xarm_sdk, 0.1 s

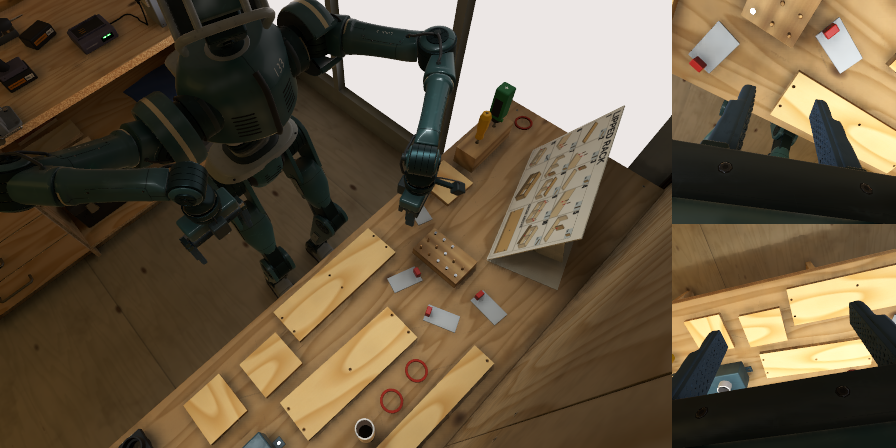R 311 -276 341, 0 0 -100, 0 100 0, 110. L 505 116 203, 0 0 -100, 31 -95 0, 50. Base. Camera 823 -349 1147, -40 28 -87, 68 72 -8
right.set_servo_cartesian([311.4, -276.5, 341.3, 179.9, 0.1, 180.0])
right.set_gripper_position(850)
left.set_servo_cartesian([504.6, 115.6, 203.0, -180.0, 0.0, 18.1])
left.set_gripper_position(385)
base.move(0.0, 0.0, 0.0)

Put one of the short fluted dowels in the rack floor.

left.set_servo_cartesian([519.0, 119.9, 154.1, -180.0, 0.0, 25.1])
left.set_gripper_position(122)
base.move(-0.2, -0.2, 0.0)
